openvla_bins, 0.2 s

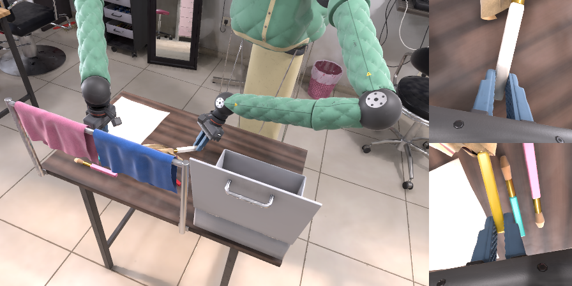R -396 -20 1105, -16 68 71, -40 62 -68, 11. L -65 12 1230, -52 75 40, -47 -64 60, 15. Camera 1653, 10 -72 -69

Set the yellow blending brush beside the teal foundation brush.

125 127 128 128 128 128 0 128 128 128 128 128 128 19
